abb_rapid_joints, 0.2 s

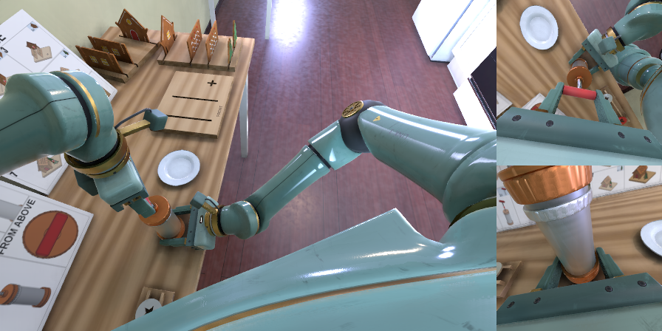R joints 60 20 -122 98 -44 -36 -57, 341 86 20, 36 85 -38, 92 -39 1, 62. L joints 72 29 -75 123 123 -130 -122, 340 86 202, 0 0 -100, -98 -19 0, 57. Torso joints 426. Base. Camera 103 -26 589, 49 -20 -85, -37 -93 0
T_ROB_R: MoveAbsJ [60.3,19.9,-122.0,97.6,-44.0,-36.1,-56.6], vmax, fine, tool0;
T_ROB_R: g_MoveTo 62.3;
T_ROB_L: MoveAbsJ [72.4,29.0,-75.3,123.2,123.5,-129.9,-121.7], vmax, fine, tool0;
T_ROB_L: g_MoveTo 57.0;
Set_torso [425.9];
Set_base [0.0,0.0,0.0];

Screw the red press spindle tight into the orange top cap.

T_ROB_R: MoveAbsJ [60.7,20.0,-122.1,97.3,-45.9,-34.5,-55.8], vmax, fine, tool0;
T_ROB_R: g_MoveTo 78.1;
T_ROB_L: MoveAbsJ [72.3,29.0,-75.2,123.3,123.4,-130.0,-122.2], vmax, fine, tool0;
T_ROB_L: g_MoveTo 74.0;
